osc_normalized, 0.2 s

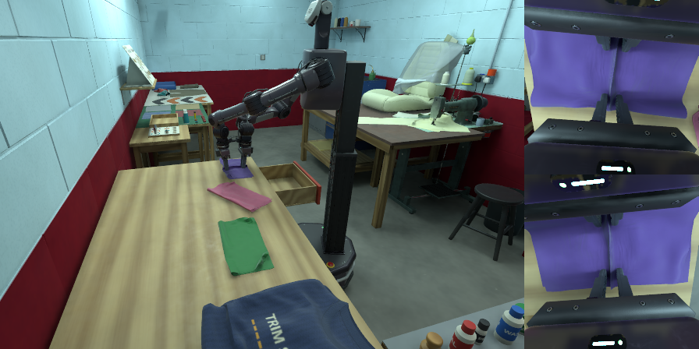R 445 31 815, 11 5 -99, 35 -94 0, 18. L 533 65 815, -8 -3 -100, -35 94 0, 15. Base. Camera 225 1534 1463, 7 -90 -42, -100 -7 0

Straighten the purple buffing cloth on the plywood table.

[-0.005, 0.003, -0.006, 0.000, 0.000, 0.000, 0.72, 0.000, 0.000, 0.000, 0.000, 0.000, 0.000, 0.73, 0.000, 0.000, 0.000]
